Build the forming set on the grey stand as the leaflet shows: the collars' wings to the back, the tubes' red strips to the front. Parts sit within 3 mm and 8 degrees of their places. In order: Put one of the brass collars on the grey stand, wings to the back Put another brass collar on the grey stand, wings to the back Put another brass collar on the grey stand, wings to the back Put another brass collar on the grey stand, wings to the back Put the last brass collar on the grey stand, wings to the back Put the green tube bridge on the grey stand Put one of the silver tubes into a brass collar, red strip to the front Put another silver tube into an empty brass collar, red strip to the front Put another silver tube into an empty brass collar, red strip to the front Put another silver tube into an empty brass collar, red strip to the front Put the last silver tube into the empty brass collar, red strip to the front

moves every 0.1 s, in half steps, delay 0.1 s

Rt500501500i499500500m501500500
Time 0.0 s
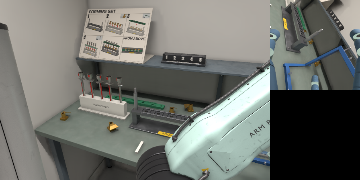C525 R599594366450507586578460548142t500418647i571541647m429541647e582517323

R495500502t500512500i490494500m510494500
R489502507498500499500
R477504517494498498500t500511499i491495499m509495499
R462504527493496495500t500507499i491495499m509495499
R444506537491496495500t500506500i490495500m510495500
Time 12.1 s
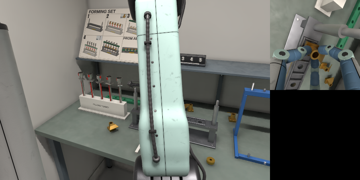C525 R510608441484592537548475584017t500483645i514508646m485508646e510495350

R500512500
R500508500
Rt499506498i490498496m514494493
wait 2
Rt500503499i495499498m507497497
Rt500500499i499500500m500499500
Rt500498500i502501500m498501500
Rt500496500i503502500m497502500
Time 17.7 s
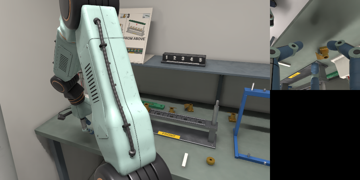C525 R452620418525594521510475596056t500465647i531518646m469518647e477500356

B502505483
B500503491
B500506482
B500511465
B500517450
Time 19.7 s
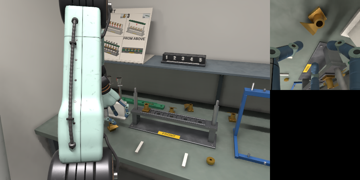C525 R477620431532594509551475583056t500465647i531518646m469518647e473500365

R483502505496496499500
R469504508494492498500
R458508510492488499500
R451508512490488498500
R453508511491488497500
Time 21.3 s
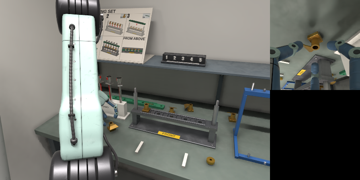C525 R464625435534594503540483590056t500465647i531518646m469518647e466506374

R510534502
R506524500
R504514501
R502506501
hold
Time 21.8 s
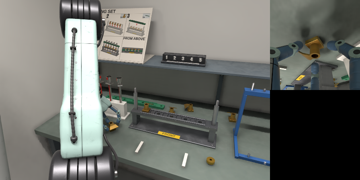C525 R466632435534594502540483590056t500465647i531518646m469518647e466509377

hold
R500500500t500505500i496498500m504498500
hold
Rt500505500i496498500m504498500
Rt500505500i496498500m504497500
Rt500505500i496498500m504497500
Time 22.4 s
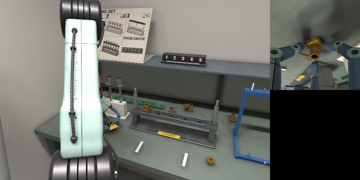C525 R466632435534594502540483590047t500469647i528516646m472516646e466509378

Rt500505500i496498500m504497500
Rt500505500i496498500m504498500
Rt500505500i496498500m504498500
Rt500505500i496498500m504498500
Rt500505500i496498500m504498500
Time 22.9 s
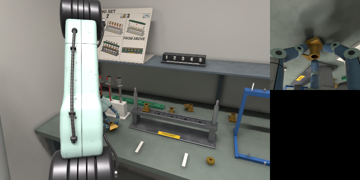C525 R466632435534594502540483590034t500477647i522513646m478513647e466509378

Rt500505500i496498500m504498500
Rt500505500i496498500m504498500
Rt500501500i496498500m504498500
Rt500499500i496498500m504497500
Ri496497500m504497500
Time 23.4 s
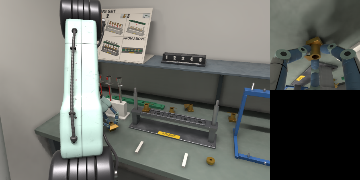C525 R466632435534594502540483590022t500483647i517510646m483510647e466509378

Ri496497500m505497500
Rt500502499i499499499m502499499
Rt500506498i495497497m506496497
Rt500510496i490494494m511494493
Rt500511495i488493493m513493492
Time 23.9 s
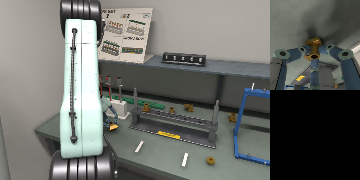C525 R466632435534594502540483590017t500483646i514508646m486508647e466509378

Rm512493493
Rt500509496
hold
hold
R498492499
R496482499
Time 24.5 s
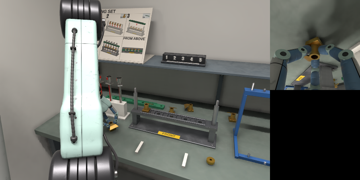C525 R466632435534594502540483590016t500483646i514508646m487508646e466509378

R496464499500498500500
R497450497499492502500
R507444494497482503500
R520444492494472504500
R533448491493462508500
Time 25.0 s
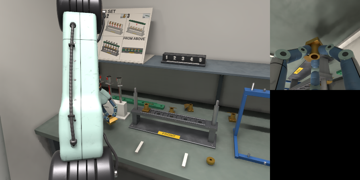C525 R467620434532595504532485594016t500483646i514508646m487508646e468503371

R543452488492454510500
R550456486495450509500t500510496i488495495m510493495
R552460485495450507500
R552464485495450507500
R552468485498450506500
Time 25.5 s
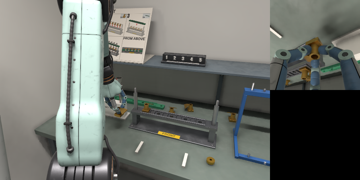C525 R479609431520597510490492599016t500483647i514508646m487508646e476495357

R550472486498450506500
R548474490499452504500
R547478494501454503500
R546480496501454503500
R548480498501454503500
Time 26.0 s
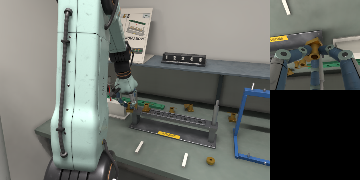C525 R492602429509598517448490585016t500483647i513509646m487508646e480492346

R546480502502454501500
R547482505504454501500
R546484508504454501500
R548486509504452500500
R549486512506450500500
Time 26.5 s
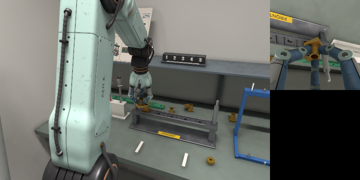C525 R504597430498598521417486555016t500483647i513509646m487508646e482491345

R549488512508450501500t500510495i489493494m511494494
R552492510509448499500
R550498510511450498500
R546504508511452498500
R540510506510458497500
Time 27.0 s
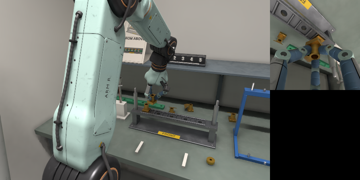C525 R518595434486596525402483510016t500484646i514508646m487509646e488494350

R534518506509468499500
R524530505507478498500
R514540503504486500500
R506536500503494499500
R503522499
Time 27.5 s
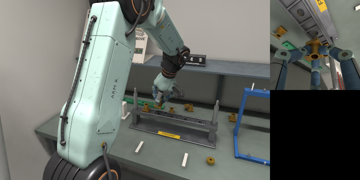C525 R524604435480594527402483486016t500484646i514508646m487509646e495498356

R499510497
R500502500500500500500
Rm510494495
hold
hold
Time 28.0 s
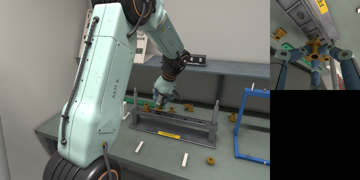C525 R524605435480594527402484486016t500484646i514508646m487509646e495498357

hold
R498500499498500499500
R497502501495500496500
R497504501492500493500
R498506499492500493500
R496508499492500493500
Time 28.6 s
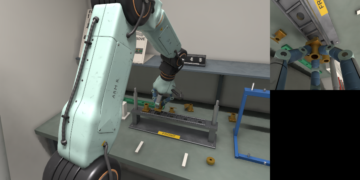C525 R524606435484596523402487486016t500484646i514508646m487509646e494499358

R497512501492500493500
R497514501492500493500
R498516499
R500516500
R500512500
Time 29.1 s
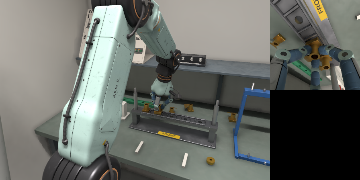C525 R524610435489598518401491487016t500484646i514508646m487509646e494500360

R500508500
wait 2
Ri489494494m509494496
hold
Rt500508496i491495496m507495497
Rt500503499i497498499m503498499
